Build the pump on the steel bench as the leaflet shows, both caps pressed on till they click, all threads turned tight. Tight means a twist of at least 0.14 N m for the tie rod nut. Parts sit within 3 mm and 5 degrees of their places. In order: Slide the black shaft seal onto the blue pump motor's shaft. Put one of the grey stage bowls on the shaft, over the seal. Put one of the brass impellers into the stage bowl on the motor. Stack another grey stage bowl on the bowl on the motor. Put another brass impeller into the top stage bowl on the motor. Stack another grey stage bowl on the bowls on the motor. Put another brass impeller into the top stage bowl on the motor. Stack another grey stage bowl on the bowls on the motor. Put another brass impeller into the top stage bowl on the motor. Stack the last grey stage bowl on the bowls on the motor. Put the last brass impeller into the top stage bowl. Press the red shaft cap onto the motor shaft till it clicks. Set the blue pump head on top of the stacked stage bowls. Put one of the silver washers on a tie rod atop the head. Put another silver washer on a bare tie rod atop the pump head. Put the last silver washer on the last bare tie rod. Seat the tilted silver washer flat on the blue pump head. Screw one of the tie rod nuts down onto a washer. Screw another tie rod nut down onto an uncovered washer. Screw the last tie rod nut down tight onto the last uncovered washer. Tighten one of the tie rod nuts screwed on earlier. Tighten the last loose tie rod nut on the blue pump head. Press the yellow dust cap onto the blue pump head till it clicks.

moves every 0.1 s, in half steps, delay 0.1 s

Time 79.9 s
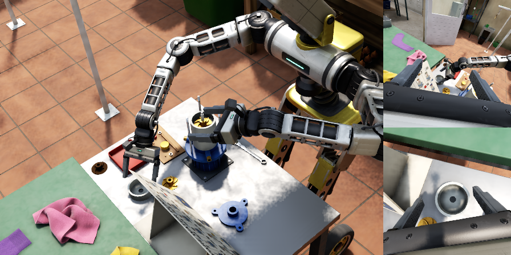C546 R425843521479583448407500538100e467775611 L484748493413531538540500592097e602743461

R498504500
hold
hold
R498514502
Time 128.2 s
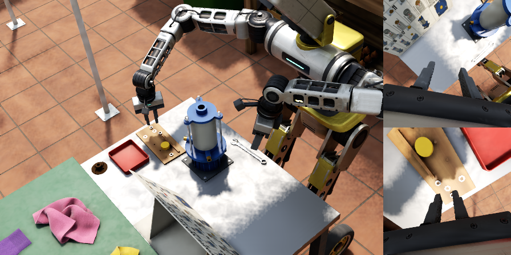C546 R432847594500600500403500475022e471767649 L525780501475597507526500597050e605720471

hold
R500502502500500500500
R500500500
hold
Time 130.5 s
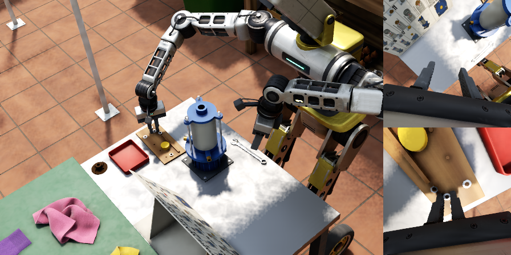C546 R432859595500600500404500473014e471772647 L525779501475597507526500597050e605720471

R500476500
R498450498500496500497
R496424496500490500500
R493408490500472500500
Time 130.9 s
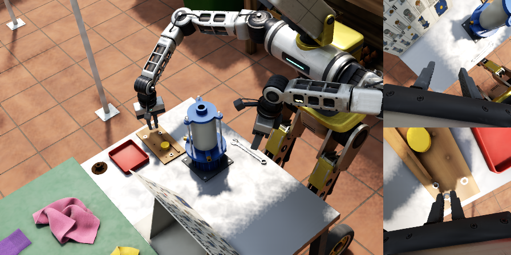C546 R432851595500600500404500471014e471770648 L525779501475597507526500597050e605720471

R485404481500450500500
R481406475500432500500
R480410471500424500500
R484412463500420500500e490468469
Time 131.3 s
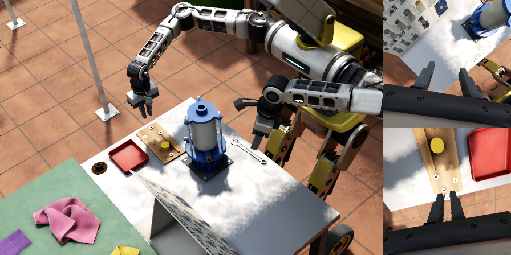C546 R429830590500600500424499435014e471764649 L525779501475597507526500597050e605720471

R493414455502420500500
R507416446502422500500
R522420437500424500500
R534426430500430500500
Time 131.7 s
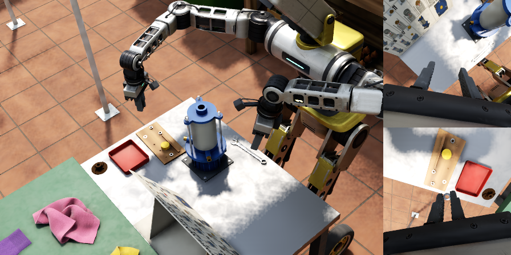C546 R428812580500600500473500404014e468758641 L525780501475597507526500597050e605720471

R542434426500436500500
R548438427500442500500
R552440427500444500500
R558444429500446500500
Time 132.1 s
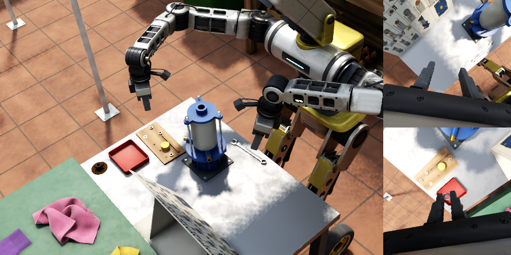C546 R438797564500600500520500402014e466752631 L525780501475597507526500597050e605720471

R568450434500452500500e503466454
R580456443500458500500e504470460
R589462453500464500500
R596474466500472498500
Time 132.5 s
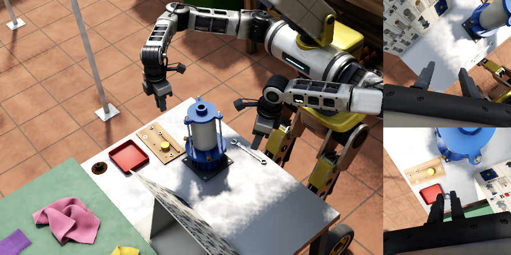C546 R454786550499600500553500415014e467746621 L525780501475597507526500597050e605720471

R604482476500480498500
R607490486500488500500
R609498494
R604504502
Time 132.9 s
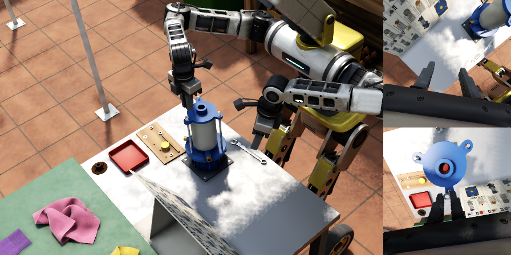C546 R476783546499600500564501423014e467743616 L525779501475597507526500597050e605720471

R600508506500504498500e505486486
R582508507e505486486
R558506505500504498500e503492490
R532504504
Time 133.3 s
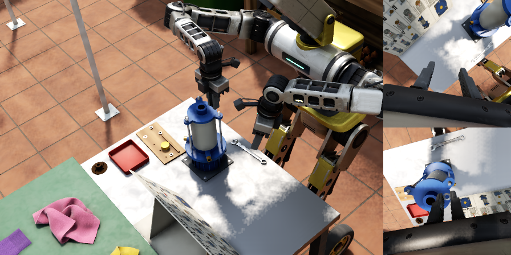C546 R496784547499600500563501422014e468740613 L525779501475597507526500597050e605720471

R512502503
hold
hold
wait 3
R498500498
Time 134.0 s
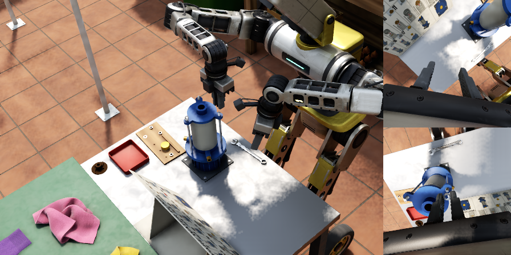C546 R499785547500600500562500422014e469740612 L525779501475597507526500597050e605720471

hold
hold
hold
R500516500
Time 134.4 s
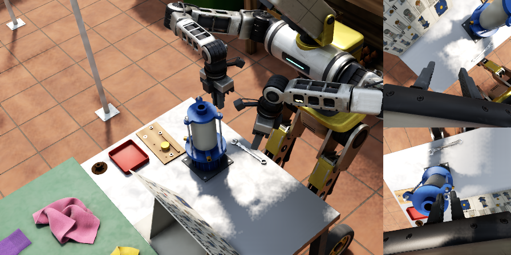C546 R498785547500600500562500422014e469740612 L525779501475597507526500597050e605720471

R500530500
R500532502
R500526500
R500522500
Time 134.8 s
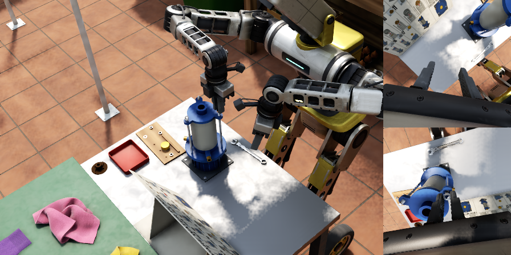C546 R498790547500600500562500422014e468742612 L525779501475597507526500597050e605720471

R500518500
R500516500
R500514500
R500508500
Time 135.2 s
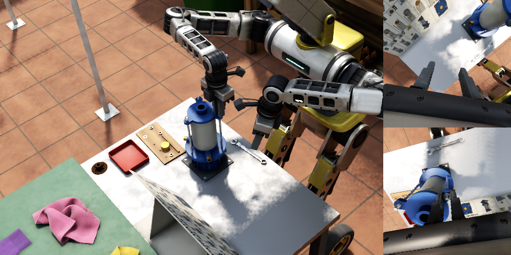C546 R498794547500600500562500422014e467745612 L525779501475597507526500597050e605720471

hold
hold
R500500500500500500508
hold
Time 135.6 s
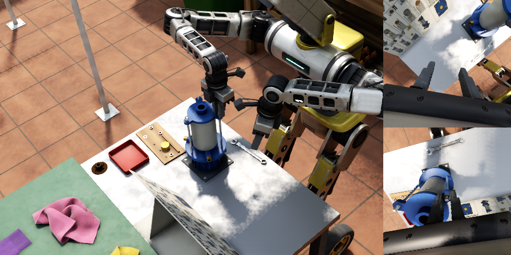C546 R498795547500600500562500422017e467745612 L525779501475597507526500597050e605720471

R500498500
hold
hold
hold
R500492500
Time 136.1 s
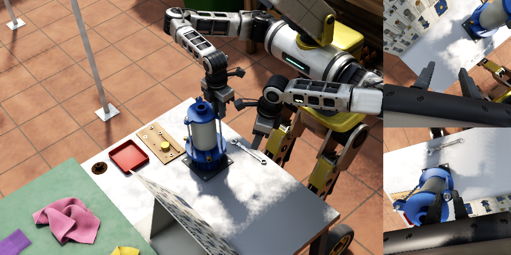C546 R498795547500600500562500422022e467745612 L525779501475597507526500597050e605720471

R500476500
R496456502500502500500
R492442504500508500500
R481444509500522500500e507470516
